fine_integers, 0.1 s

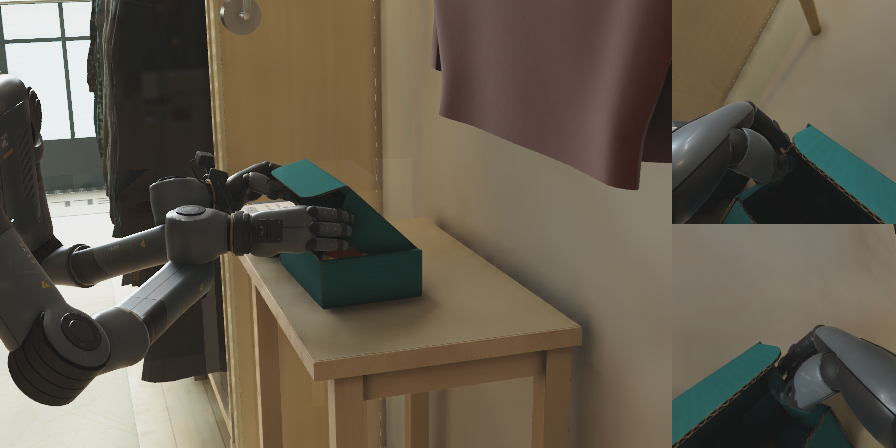R 594 -36 123, 82 52 -25, 57 -78 25, 4, tips 16 37 123, 25 62 126, 6 54 126, -13 54 120. L 554 178 128, 94 -23 -24, -29 -92 -25, 2, tips 18 -41 123, 25 -62 127, 6 -58 126, -13 -50 120. Base. Camera 461 -1446 511, 9 96 -26, 99 -10 -3
59444,-3596,12317,-21487,-9379,-18005,413,1601,3699,12307,2478,6156,12604,560,5368,12565,-1323,5416,11989,55443,17846,12829,-23893,6070,-19339,214,1798,-4128,12251,2483,-6225,12652,560,-5759,12581,-1285,-5007,12044,0,0,0

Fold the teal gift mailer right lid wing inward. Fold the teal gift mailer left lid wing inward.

59348,-3524,11605,-21293,-9669,-17936,0,1601,3999,12207,2478,5856,12504,560,5268,12465,-1315,5423,11987,55521,17828,11954,-23946,6365,-19370,0,1872,-5251,11824,2405,-4731,12227,560,-5163,12320,-1332,-5065,11995,-9,1,5
